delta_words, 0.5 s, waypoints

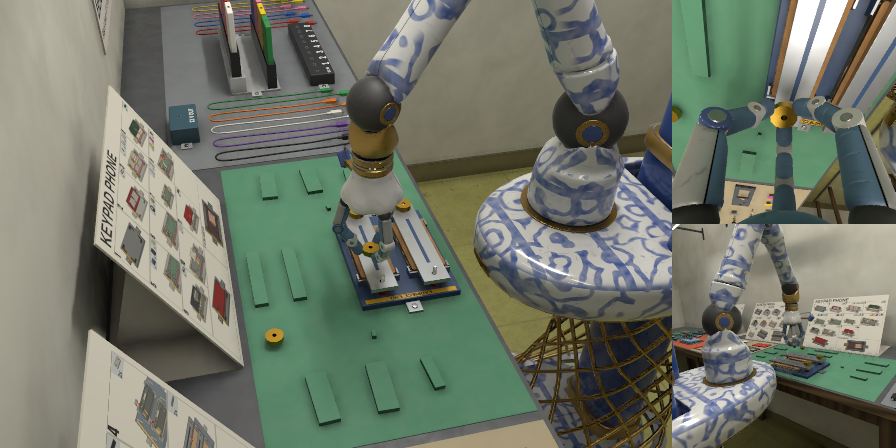R 49 685 816, 1 100 0, 100 -1 -6, 21, tips 0 -19 146, 16 9 147, -16 10 146. Base. Camera 768, -1 62 79, 100 1 0

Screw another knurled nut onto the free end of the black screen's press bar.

R right 18 down 4 near 24 tipnear 1 ccw 43 close 15t500511495i485490492m513492493 B500500500
